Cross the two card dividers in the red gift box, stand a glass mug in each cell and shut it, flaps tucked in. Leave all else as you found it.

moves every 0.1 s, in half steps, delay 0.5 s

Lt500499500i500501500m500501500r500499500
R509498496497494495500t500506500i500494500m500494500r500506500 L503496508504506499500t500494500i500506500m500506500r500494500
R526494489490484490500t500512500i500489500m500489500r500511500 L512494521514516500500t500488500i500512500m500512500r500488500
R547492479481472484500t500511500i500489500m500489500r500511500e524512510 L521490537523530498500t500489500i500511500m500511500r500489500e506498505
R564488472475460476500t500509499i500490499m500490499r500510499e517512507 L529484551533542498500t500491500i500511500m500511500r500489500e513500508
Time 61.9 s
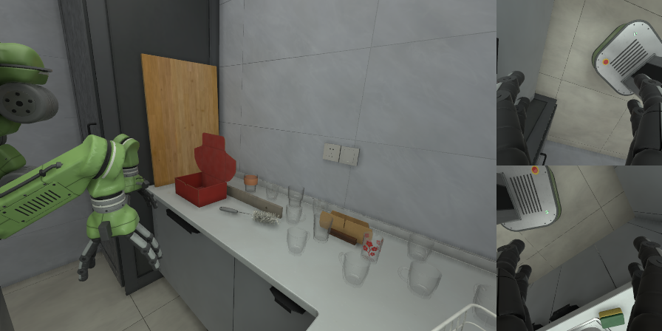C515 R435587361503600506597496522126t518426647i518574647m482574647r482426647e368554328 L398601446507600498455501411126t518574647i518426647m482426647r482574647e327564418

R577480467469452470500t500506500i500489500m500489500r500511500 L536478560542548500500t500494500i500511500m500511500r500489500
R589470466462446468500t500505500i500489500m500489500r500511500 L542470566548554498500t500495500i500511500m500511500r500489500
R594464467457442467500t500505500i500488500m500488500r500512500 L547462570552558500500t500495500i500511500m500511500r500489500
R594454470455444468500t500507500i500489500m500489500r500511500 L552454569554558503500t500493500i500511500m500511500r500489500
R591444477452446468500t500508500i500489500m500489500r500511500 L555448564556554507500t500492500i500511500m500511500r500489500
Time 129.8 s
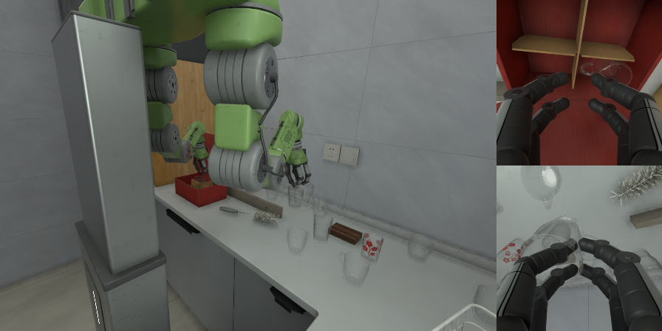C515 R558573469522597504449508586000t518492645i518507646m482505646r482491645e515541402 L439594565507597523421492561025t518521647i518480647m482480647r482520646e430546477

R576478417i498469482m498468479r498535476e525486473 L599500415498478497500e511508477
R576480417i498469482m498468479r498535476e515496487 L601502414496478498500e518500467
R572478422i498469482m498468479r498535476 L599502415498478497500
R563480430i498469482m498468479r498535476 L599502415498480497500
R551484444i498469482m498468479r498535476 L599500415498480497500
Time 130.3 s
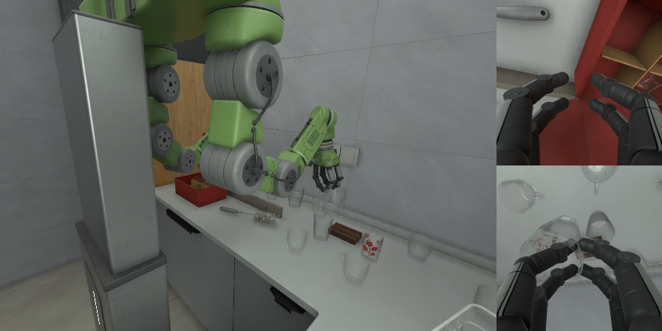C515 R580568447522598504449508586000t518492645i518507646m482505646r482491645e521541392 L466593543504597523410494543025t518521647i518479647m482479647r482521646e437551459

R537488459i498469482m498468479r498535476 L599500415498478497500
R522490472i498469482m498468479r498535476 L597500416498478497500
R508494487t501528481i498469482m498468479r498535476 L598500418498478497500
Ri498469482m498468479r498535476 L597500416498478497500
R497496500i498469481m498468479r498535476 L596500414498478497500
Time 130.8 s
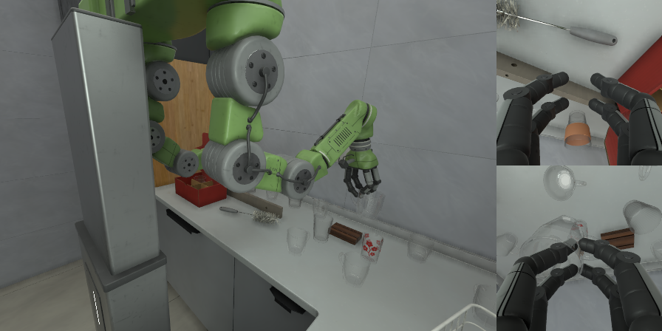C515 R599563426522598504449508586000t518492645i518507646m482505646r482491645e529538386 L493594520501597523403496524025t518521647i518479647m482479647r482521646e442550450

Ri498469482m498468479r498535476 L595500413498478497500
Ri498469482m498468479r498535476 L591502408498478497500
Ri498469482m498468479r498535476e497492500 L586502404498480497500e537488493
Ri498469482m498468479r498535476 L580504399498480497500
Ri498469482m498468479r498535476 L572506395499478498500
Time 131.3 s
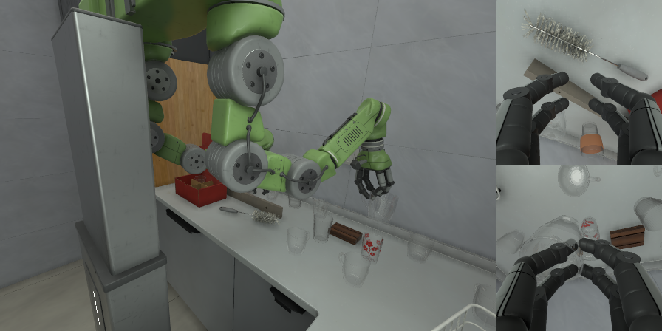C515 R604562421522597503449509586000t518492645i518507646m482505646r482491645e532538385 L520594498498598522400497503025t518521647i518479647m482479647r482521646e453546448

Ri497469482m498468479r498535476 L565506392499478498500
Ri497469482m498468479r498535476 L559508394499480496500
Ri497469482m498468479r498535476 L552506404499482496500
Ri497469482m498468479r498535476 L541504419499484498500
Ri497469482m498468479r498535476 L530502442499488498500
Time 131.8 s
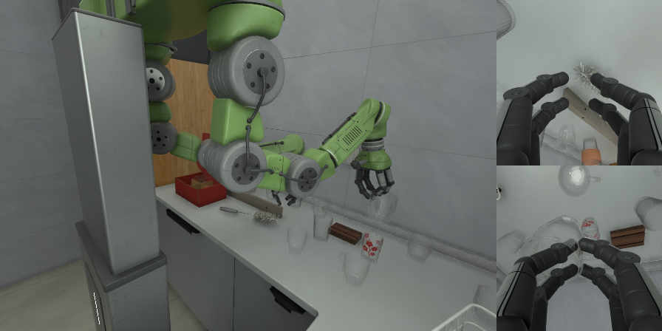C515 R604562421522597503449509586000t518492645i518507646m482505646r482491645e531537384 L544595472495598521402498483025t518521647i518479647m482479647r482521646e470540444

Ri497469482m497468479r498535476 L519502462499492498500
Ri497469482m497468479r498535476 L507500483
Ri497469482m497468479r498535476 L499498496
Ri497469482m497468479r498535476
Ri497469482m497468479r498535476
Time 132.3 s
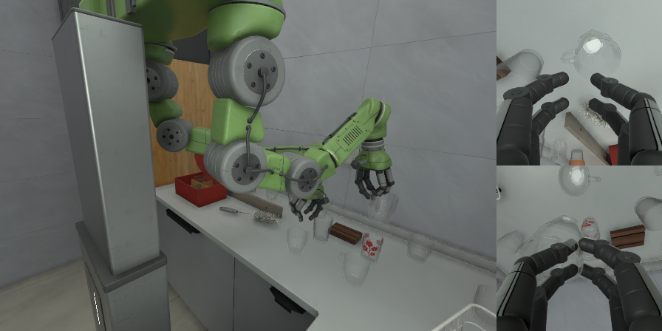C515 R604562421522597503449509586000t518492645i518507646m482505646r482491645e531537384 L558597448492598520406499467025t518521647i518479647m482479647r482521646e486531435

Ri497469482m497468479r498535476
Ri497469482m497468479r498535476
R496498501i497469482m497468479r498535476 L494500502
Ri497469482m497468479r498535476
Ri497469482m497468479r497535476
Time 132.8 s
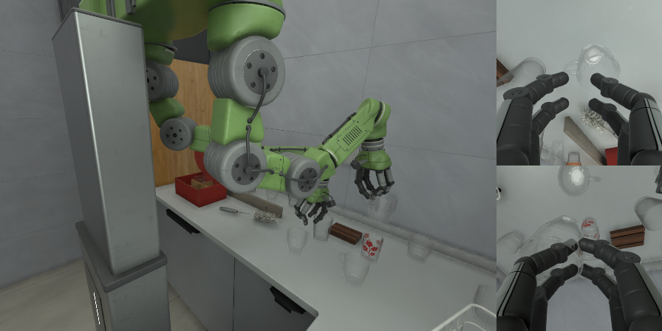C515 R604562421522597503449509586000t518492645i518507646m482505646r482491645e531537384 L561597443492598519407500463025t518521647i518479647m482479647r482521646e489529433

Ri497469482m497468479r497535476
Rt502528481i497469482m497468479r497535476
Ri497469482m497468479r497535476
Ri497469482m497468479r497535476 L495510503502494499500
Ri497469482m497468479r497535476 L493526505502486499500
R496496501i497469482m497468479r497535476 L492538506499484498500
Ri497469482m497468479r497535476 L493540507499488498500
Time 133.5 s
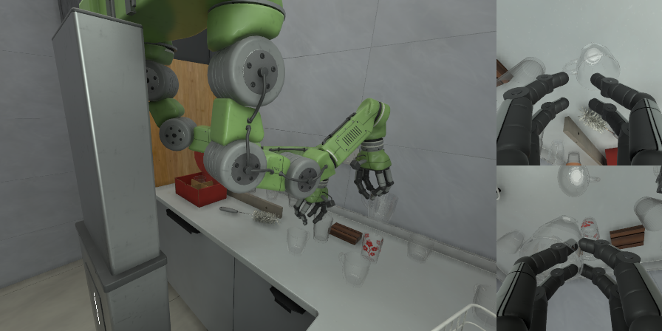C515 R604562421522597503449509586000t518492645i518507646m482505646r482491645e531537384 L561598443492598519407500464025t518521647i518479647m482479647r482521646e489530433

Ri497469482m497468479r497535476 L491540509
Ri497469482m497468479r497535476 L493538507
R497496500i497469482m497468479r497535476 L492536506
Ri497469482m497468479r497535476 L492532506
Ri497469482m497468479r497535476 L493522505
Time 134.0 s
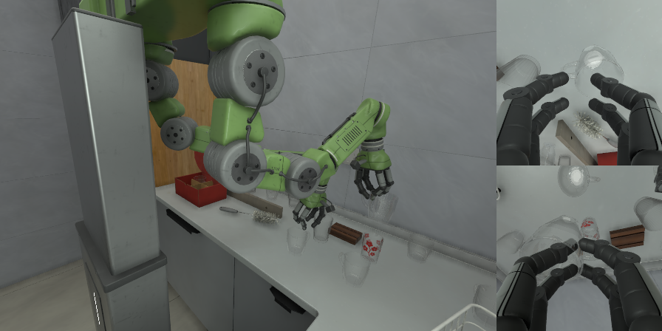C515 R604562421522597503449509586000t518492645i518507646m482505646r482491645e531537384 L560604444491598519411500455025t518521647i518479647m482479647r482521646e489531433

Ri497469482m497468479r497535476 Le501510502
Ri497469482m497468479r497535476
Ri497469482m497468479r497535476 Lt500499500i500501500m500501500
Ri497469482m497468479r497535476 Lt500495500i500505500m500505500r500496500
Ri497469482m497468479r497535476
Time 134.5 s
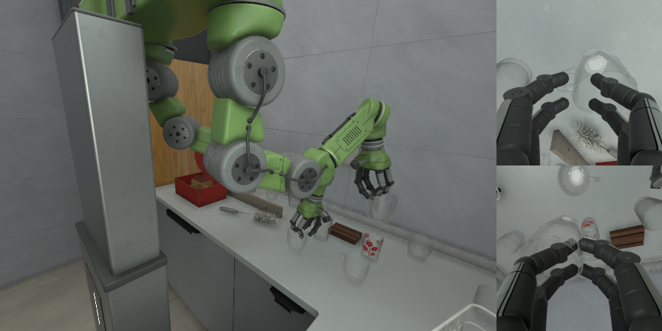C515 R604562422522597503449509586000t518492645i518507646m482505646r482491645e531537384 L559614446490598519411500454025t518521647i518479647m482479647r482521646e490534434

Ri497469482m497468479r497535476 Lt500495500i500505500m500505500r500496500
Ri497469482m497468479r497535476 Lt500495500i500505500m500505500r500496500
Ri497469482m497468479r497535476 Lt500495500i500505500m500505500r500496500
Ri497469482m497468479r497535476 Lt500495500i500505500m500505500r500496500
Ri497469482m497468479r497535476 Lt500495500i500505500m500506500r500496500
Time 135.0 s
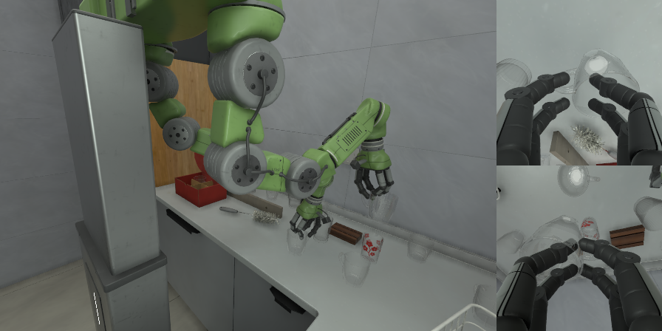C515 R604562422522597503449509586000t518492645i518507646m482505646r482491645e531537384 L559615446491598519411500454020t518518647i518482647m482481647r482519646e489535435

Ri497469482m497468479r497535476 Lt500495500i500505500m500506500r500496500
Ri497469482m497468479r497535476 Lt501495500i500500499m500506500r500495500
Ri497469482m497468479r497535476 Lt501497499i500505498m500504498r500497499
Ri497469482m497468479r497535476 Lt500487493i500520490m500518490r500482491
Ri497469482m497468479r497535476 Lt500478486i500534479m500531479r500469481
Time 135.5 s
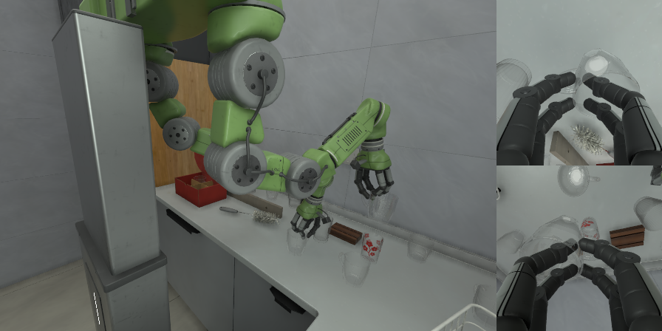C515 R604562422522597503449509586000t518492645i518507646m482505646r482491645e531537384 L559615446491598519411500454007t518511647i518488647m482488647r482514646e489535435

Ri497469482m497468479r497535476 Lt500474483i500538474m500536474r500464476
Ri497469482m497468479r497535476
Ri497469482m497468479r497535476 Li500536476
Ri497469482m497468479r497535476
Ri497469481m497468479r497535475
